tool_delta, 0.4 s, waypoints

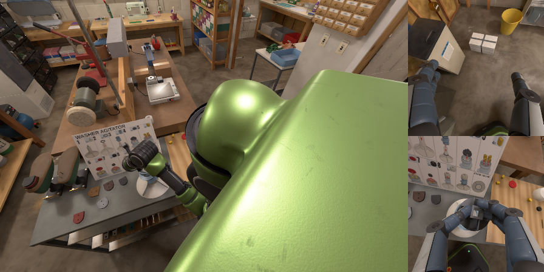R -303 635 398, -18 76 62, 81 -25 53, 13, tips 0 -16 145, 12 10 145, -12 18 146. L -445 789 -599, -47 74 -48, -55 18 82, 126, tips 0 75 145, 12 -74 147, -12 -74 147. Base. Head -66 50. Camera 909, 0 76 64, 100 0 0

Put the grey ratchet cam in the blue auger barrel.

R491490515502501497487t500506498i500501500m500490496 L500499500500500500500 B500500500
